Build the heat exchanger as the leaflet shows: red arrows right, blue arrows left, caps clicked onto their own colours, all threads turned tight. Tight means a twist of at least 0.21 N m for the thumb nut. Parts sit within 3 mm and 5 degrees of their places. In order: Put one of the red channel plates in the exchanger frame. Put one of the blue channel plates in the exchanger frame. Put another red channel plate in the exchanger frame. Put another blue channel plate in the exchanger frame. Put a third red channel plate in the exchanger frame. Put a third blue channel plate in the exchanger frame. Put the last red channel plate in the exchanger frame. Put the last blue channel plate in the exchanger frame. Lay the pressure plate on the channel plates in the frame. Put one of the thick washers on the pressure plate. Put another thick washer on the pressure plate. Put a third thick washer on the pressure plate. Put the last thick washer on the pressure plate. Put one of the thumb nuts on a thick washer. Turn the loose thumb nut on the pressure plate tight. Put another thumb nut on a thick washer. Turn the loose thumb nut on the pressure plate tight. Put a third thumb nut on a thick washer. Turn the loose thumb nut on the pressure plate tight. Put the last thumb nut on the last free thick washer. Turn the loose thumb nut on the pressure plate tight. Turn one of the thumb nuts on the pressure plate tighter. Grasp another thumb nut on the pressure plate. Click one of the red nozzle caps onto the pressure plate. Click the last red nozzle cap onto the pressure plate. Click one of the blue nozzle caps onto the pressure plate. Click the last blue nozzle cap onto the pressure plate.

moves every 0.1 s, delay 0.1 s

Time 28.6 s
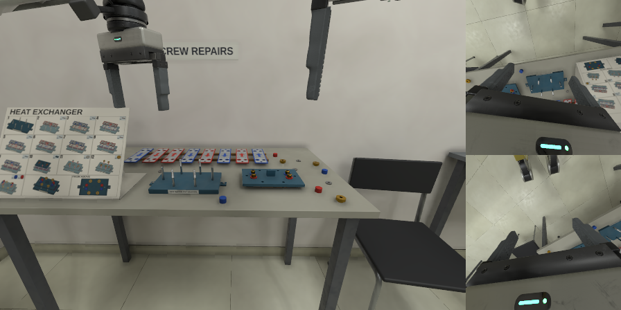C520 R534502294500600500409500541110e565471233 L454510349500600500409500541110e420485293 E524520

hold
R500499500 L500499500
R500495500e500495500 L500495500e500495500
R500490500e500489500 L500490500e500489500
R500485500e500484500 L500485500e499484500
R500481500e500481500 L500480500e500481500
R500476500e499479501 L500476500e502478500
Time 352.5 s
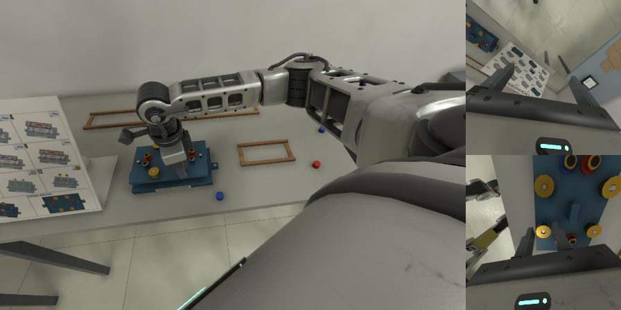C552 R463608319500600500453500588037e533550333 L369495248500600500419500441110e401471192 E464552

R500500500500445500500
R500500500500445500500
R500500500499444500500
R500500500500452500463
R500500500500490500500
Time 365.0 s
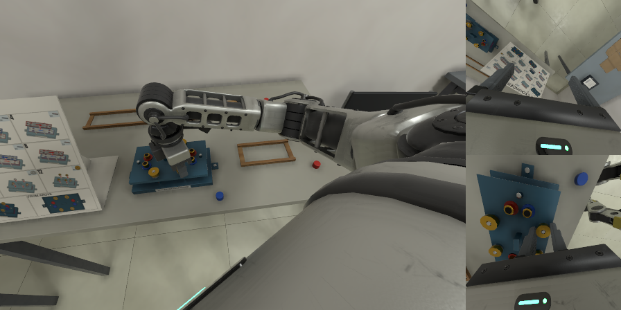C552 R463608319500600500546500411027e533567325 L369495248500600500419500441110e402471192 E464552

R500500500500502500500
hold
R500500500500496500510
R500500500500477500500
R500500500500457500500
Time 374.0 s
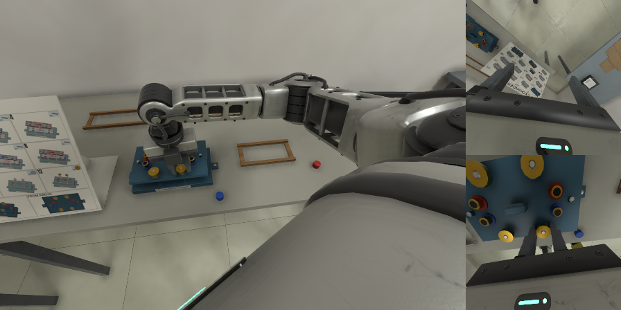C552 R463609319500600500599500513028e534559329 L369495248500600500419500441110e402471192 E464552

R500501500500514500500
hold
hold
R500501500500518500500
R500501500500534500500
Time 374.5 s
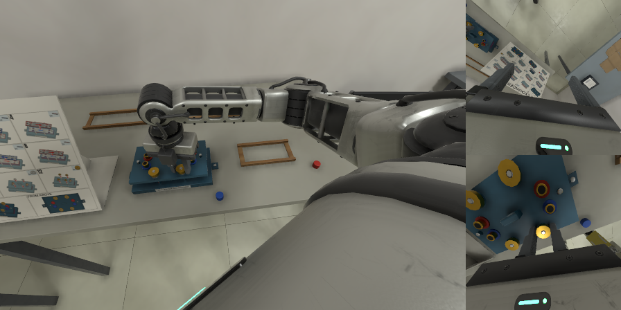C552 R463609319500600500599500488026e534561328 L369495248500600500419500441110e402471192 E464552

R500500500500526500500
hold
R500500500
hold
R500500500500501500511
hold
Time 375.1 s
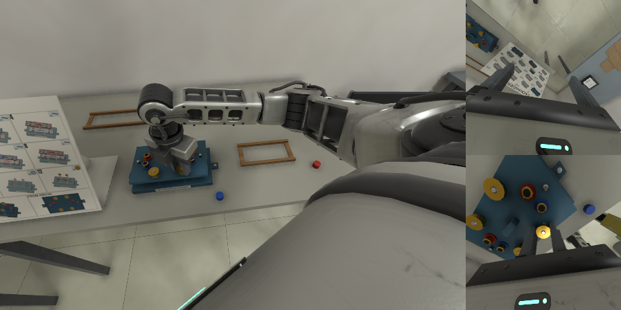C552 R463609319500600500592500460026e534563327 L369495248500600500419500441110e402471192 E464552

hold
hold
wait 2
R500496500
R500491500
R500482501500498500500
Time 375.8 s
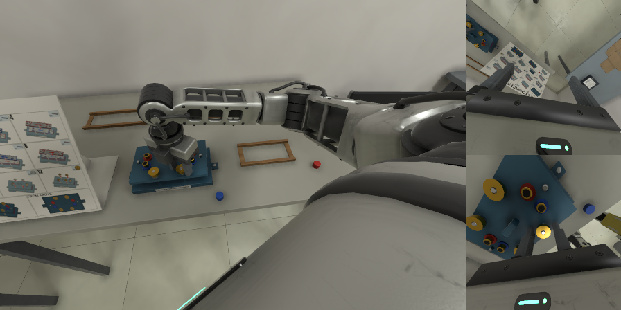C552 R463608319500600500591500460037e534562327 L369495248500600500419500441110e402471192 E464552

R500476501500495500500
R499475503500487500500e497481509
R499478505500478500503e499474512
R499485508500469500500e500476510
R499491510500462500500e501484506
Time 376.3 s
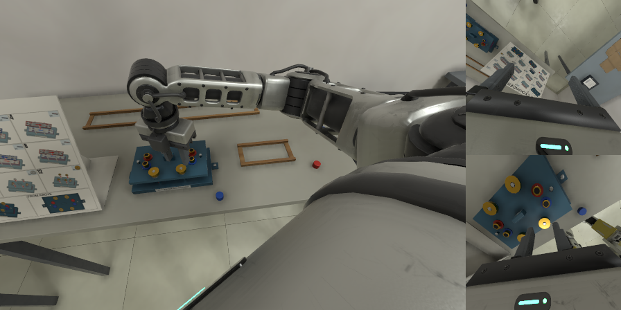C552 R462597320500600500597500478040e533554331 L369495248500600500419500441110e402471192 E464552

R499495512500459500500
R498497513500457500500
R498498514500457500500
R498499516500457500500
R498500517500456500500
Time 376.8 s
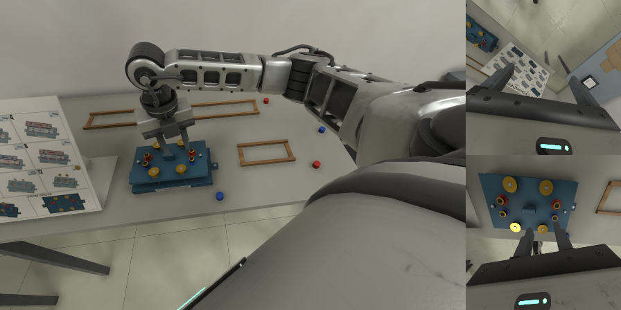C552 R462594327500600500587500550040e533548334 L369495248500600500419500441110e401471192 E464552

R497500517500456500500
R498501516500457500500
R498501516500457500500
R498503515500456500500
R498506513500456500500
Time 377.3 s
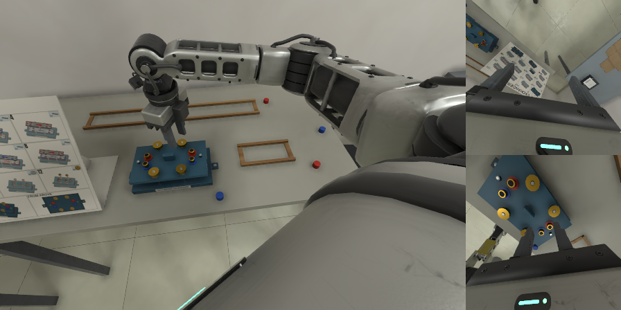C552 R461594336500600500525500597040e532544335 L369495248500600500419500441110e402471192 E464552

R498510512500457500500
R498513511500459500500
R499516509500466501500
R499518506500473501500
R500519504501483500500
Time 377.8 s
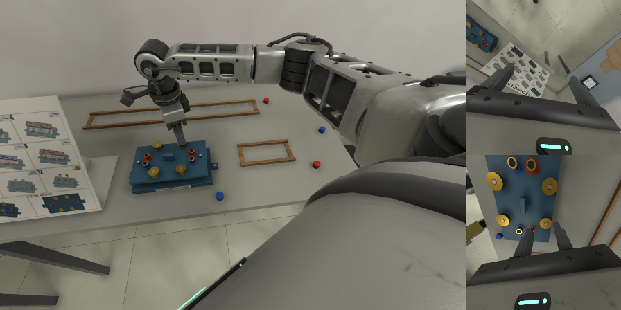C552 R459600342500600500452500588040e531544335 L369495248500600500419500441110e402471192 E464552

R500518501501492500500
R500514500500497500500
R500509500
R500504500
hold
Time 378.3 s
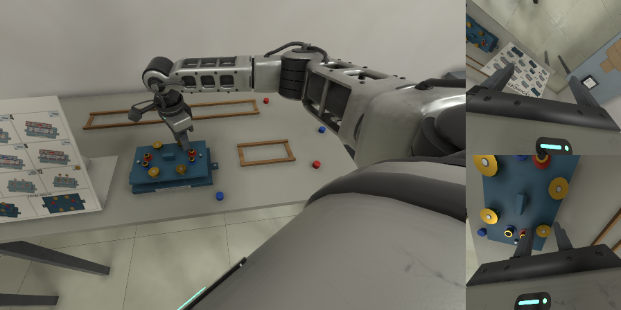C552 R459608343500600500438500578040e531547334 L369495248500600500419500441110e401471192 E464552

R500500500
hold
hold
R500500500500479500497
R500500500500458500500
R500500500500449500500
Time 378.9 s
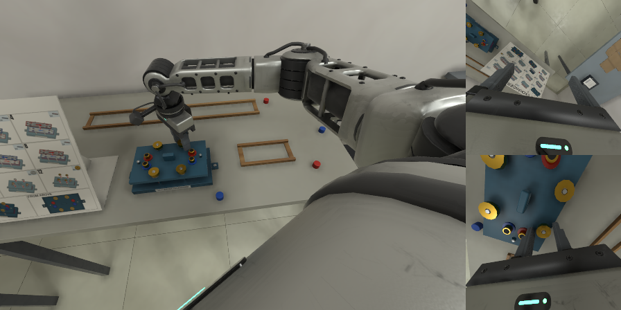C552 R460609343500600500423500564037e531547334 L369495248500600500419500441110e401471192 E464552

R500500500500448500500
R500500500500448500500
R500500500500455500463
R500500500500492500500
R500500500500532500500
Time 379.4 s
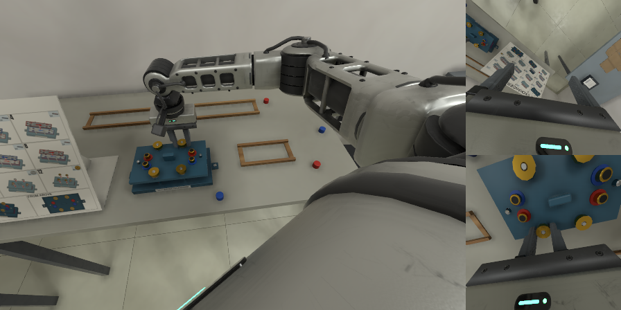C552 R459609343500600500401500485027e531544334 L369495248500600500419500441110e402471192 E464552

R500500500500553500500
R500500500500556500500
R500500500500556500500
R500500500500556500500
R500500500500557500500
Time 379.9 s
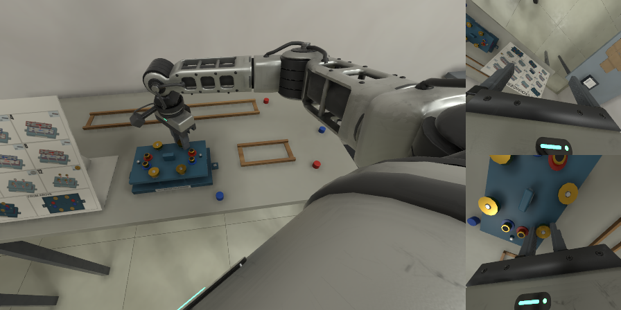C552 R459609343500600500431500572027e531546334 L369495248500600500419500441110e402471192 E464552

R500500500500557500500
R500500500500556500500
R500500500500556500500
R500500500500556500500
R500500500500557500500
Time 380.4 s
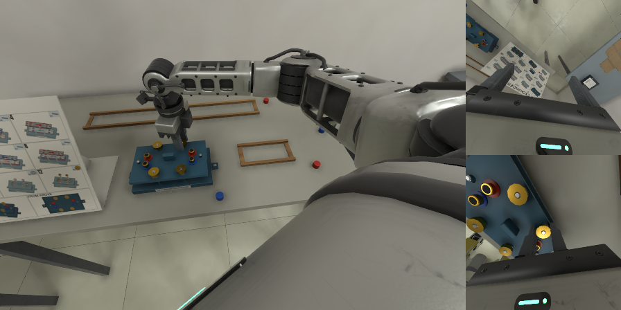C552 R459609343500600500526500596027e530549333 L369495248500600500419500441110e401471192 E464552

R501500500500557500500
R500500500500556500500
R500500500500557500500
R500500500500557500500
R500500500500557500500
